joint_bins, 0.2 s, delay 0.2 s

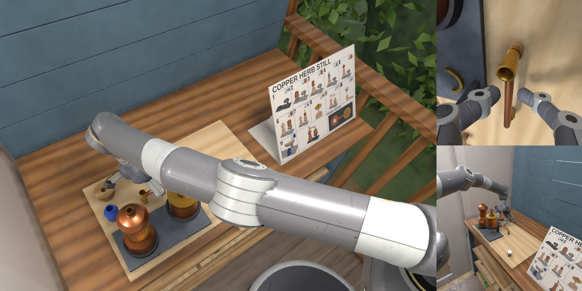R joints -13 86 -45 42 9 97 -14, 715 -66 63, -31 -12 -94, 83 -52 -21, 22, tips 0 -24 176, 30 122 160, 0 21 178, -30 124 158. Torso joints 925. Base. Camera 424 313 940, 16 -56 -81, -92 -38 7

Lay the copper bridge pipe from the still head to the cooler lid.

128 128 128 128 128 128 128 16 128 130 128 128 128 128 128 126 128 128 128 128 128 128 128 128
